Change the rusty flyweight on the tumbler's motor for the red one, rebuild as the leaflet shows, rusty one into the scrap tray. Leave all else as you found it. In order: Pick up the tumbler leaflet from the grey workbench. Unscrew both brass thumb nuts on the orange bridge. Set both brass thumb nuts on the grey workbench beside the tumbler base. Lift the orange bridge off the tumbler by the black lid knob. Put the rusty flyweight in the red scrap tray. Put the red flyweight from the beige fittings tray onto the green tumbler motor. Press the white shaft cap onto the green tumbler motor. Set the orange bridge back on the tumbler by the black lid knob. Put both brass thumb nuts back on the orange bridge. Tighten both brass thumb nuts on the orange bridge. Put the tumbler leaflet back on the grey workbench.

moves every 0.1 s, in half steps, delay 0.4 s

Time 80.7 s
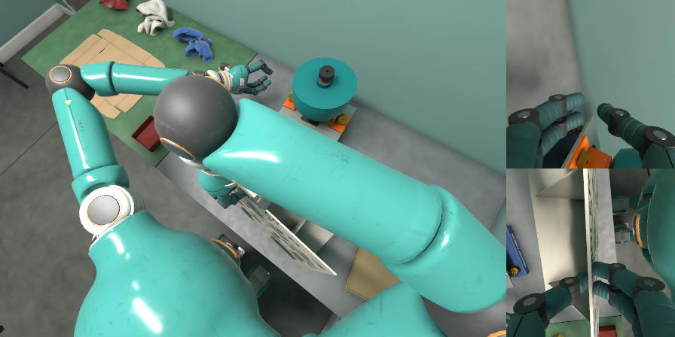C570 R483600275499600500430500428000t500493644i512508646m488508646e544562237 L496649378576547546540412524013t500516645i512486647m488486647e381601342

R498540497
R506532506
R514526514
R526520528
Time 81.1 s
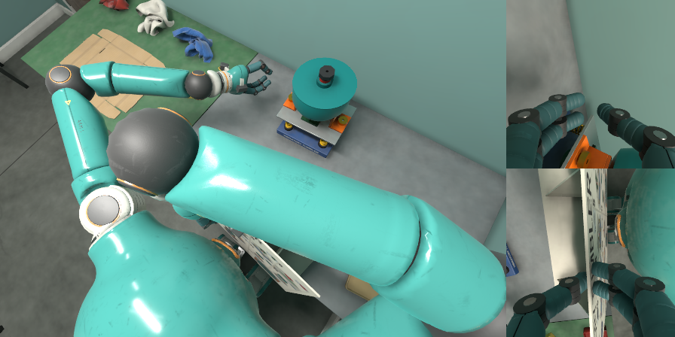C570 R475602267500600500431500428000t500492645i512508646m488508646e541559236 L496649378576547546540412524013t500516645i512486647m488486647e381601342

R537518538
R543518543
R543520543
R542520542e517518501
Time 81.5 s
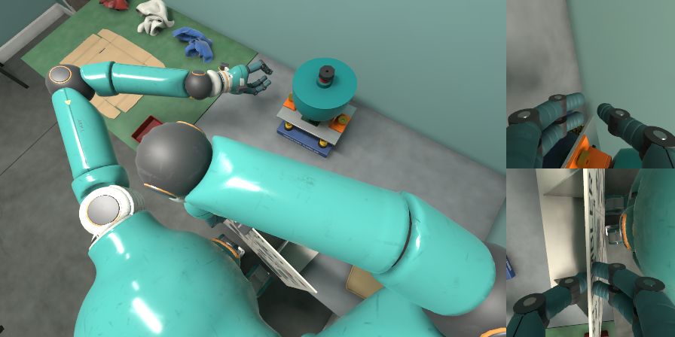C570 R477608269499600500431500428000t500492645i512508646m488508646e543562237 L496648378576547546540412524013t500516645i512486647m488486647e381601342

R541522540
R533522536
R527520530
R515512516
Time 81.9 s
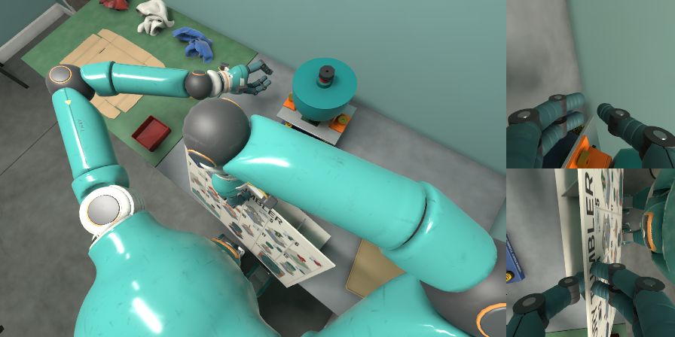C570 R486613279499600500430499428000t500491645i512508646m488508646e548567239 L496649378575547546540412524013t500516645i512486647m488486647e381601342

Ri500491496m500491496
R503504501
hold
Rt500511494i500493497m500493497
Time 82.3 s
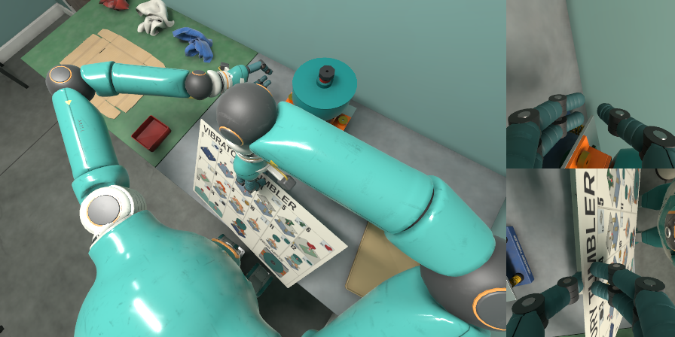C570 R493617286499600499431499428000t500490646i512507646m488507646e551571240 L496648378575547546540412524013t500516645i512486647m488486647e381601342

Rt500504498i500497499m500498499
Rt500499500i500501500m500501500
Rt500498500i500502500m500502500
Rt500497500i500503500m500503500
Rt500496500i500504500m500504500
Rt500488500i500514501m500513501
Rt500481500i500524501m500522501
Rt500483500i500519501
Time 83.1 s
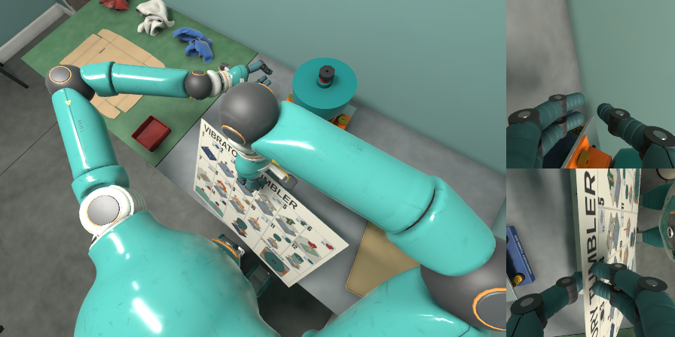C570 R493617286499600500431499428004t500488646i512509645m488509646e551572240 L496649378576547546540412524013t500516645i512486647m488486647e381601342

hold
Ri500503500
hold
hold
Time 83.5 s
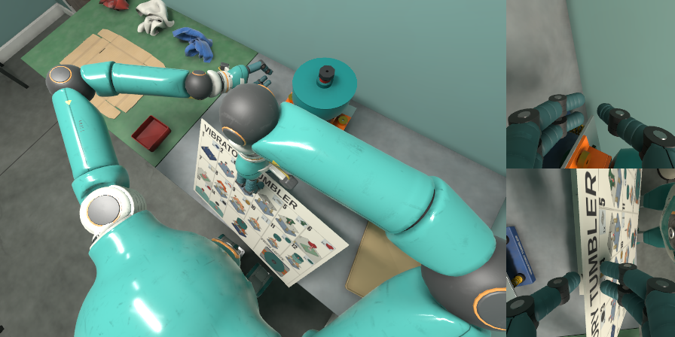C570 R493617286500600500431500428028t500477646i512523646m488521647e551572240 L496649378576547546540412524013t500516645i512486647m488486647e381601342

hold
R500498500
R502490503
R504478507
R503466505
R501458502
